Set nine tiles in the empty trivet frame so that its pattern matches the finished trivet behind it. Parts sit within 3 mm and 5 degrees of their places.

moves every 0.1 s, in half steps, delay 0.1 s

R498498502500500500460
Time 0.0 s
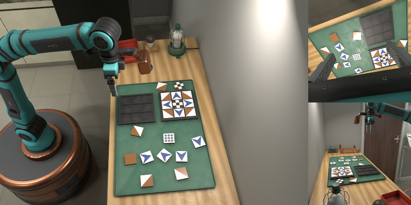C552 R461685423500600500500500600110

R501506494500500496460
R506518480501500492466
R514540459499498484500
R524562438500498476500
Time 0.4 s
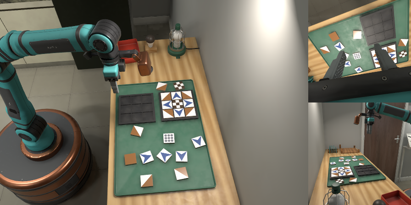C552 R462687421503600500500500600062

R531582423499496468500
R534592413499496464500
R536596409499496462500
R537596407501496462500
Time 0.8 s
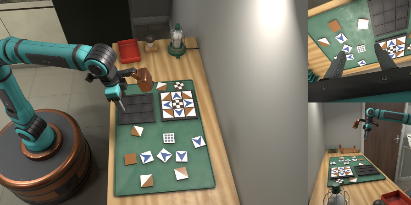C552 R466699410518598500498500600062

R537596407501496462500
R537596407501496462500
R534596409499496462500
R534596409499498462500
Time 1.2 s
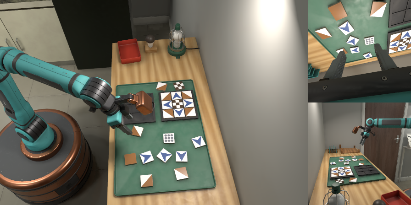C552 R474718392541591503495499600062

R534596409501498462500
R534596409501498462500
R534596409501496462500
R534594409501496462500
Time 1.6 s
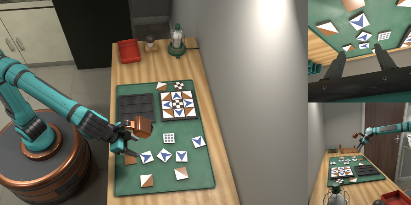C552 R480733378558581505493499600062

R532592413501496464500
R532586417501498466500
R525572430503498472500
R519556446502500478500
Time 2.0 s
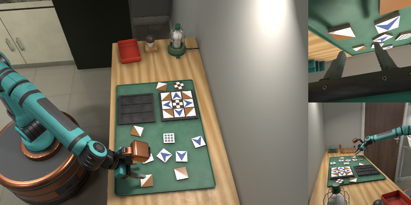C552 R486751362575565508490500600062

R511534465501500486500
R505516484
hold
hold
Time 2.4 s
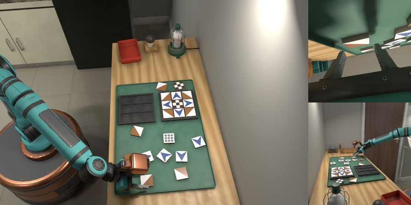C552 R489757355580559508490499600062

hold
hold
hold
R498494504
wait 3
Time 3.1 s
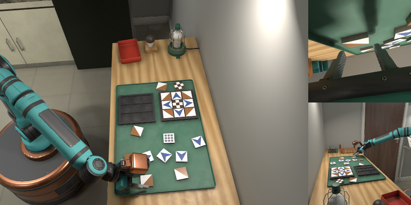C552 R489757356580559508490499600062

hold
R494498501
R492500503498500498500
R492504503
R494510503
R498512502
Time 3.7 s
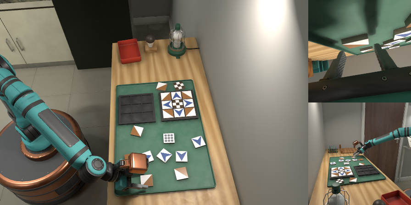C552 R488757356581559508490500600062

R498510502
hold
R498500502
hold
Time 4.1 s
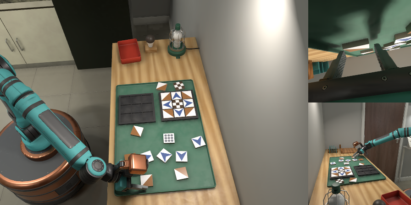C552 R488760356581558508490500600062

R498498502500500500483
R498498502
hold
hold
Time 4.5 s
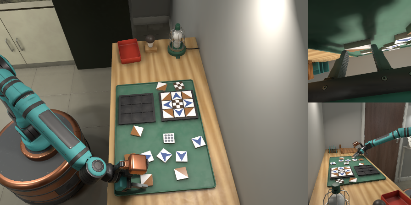C552 R488760356581558508490500600049

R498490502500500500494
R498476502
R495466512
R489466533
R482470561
